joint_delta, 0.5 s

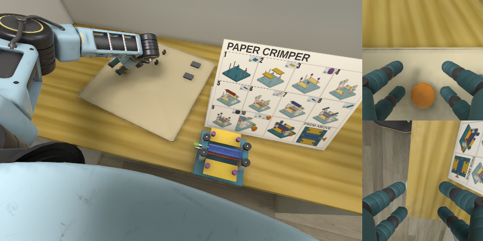R joints 101 91 -75 130 107 -110 28, 323 -342 305, 0 0 -100, 97 24 0, 40, tips 19 -28 131, 19 28 131, -19 28 131, -19 -28 132. L joints 79 44 -111 78 -135 90 40, 537 439 61, 11 76 -64, 99 -14 0, 46, tips 19 31 132, 19 -32 131, -19 -31 131, -19 32 131. Torso joints 758. Base. Head 19 63. Camera 113 20 598, 43 15 -89, 33 -94 0

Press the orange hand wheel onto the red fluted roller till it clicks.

R500500500500500500500499i500500500m500500500r500500500 L481481499467499485505488t500494500i500506500m500505500r500494500 B500500500
